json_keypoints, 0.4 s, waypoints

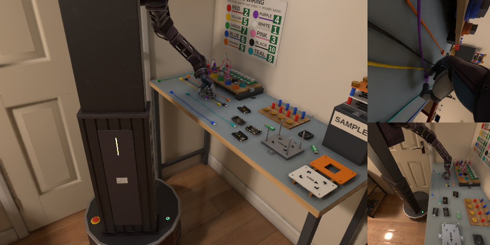R 199 -386 810, -70 35 -63, -29 -94 -20, 12, tips 14 23 91, 14 56 92, 5 37 62, -8 34 55, -17 33 50. Base. Camera -1053 -221 1446, 85 -4 -53, -4 -100 1
{"arm": {"points": [282.1, -427.7, 885.4, 203.2, -371.2, 813.1, 194.1, -400.8, 806.8], "thumb": [14.4, 22.5, 90.8], "index": [14.2, 56.4, 92.2], "middle": [4.8, 36.9, 62.1], "ring": [-8.1, 34.2, 55.1], "little": [-17.5, 32.7, 49.9]}, "base": [0.0, 0.0, 0.000]}

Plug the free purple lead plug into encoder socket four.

{"arm": {"points": [282.3, -427.6, 881.2, 202.7, -373.3, 808.4, 195.0, -398.6, 803.0], "thumb": [14.4, 27.5, 90.8], "index": [15.2, 50.4, 92.2], "middle": [4.7, 37.0, 62.3], "ring": [-8.2, 34.1, 54.3], "little": [-18.1, 32.5, 49.4]}}
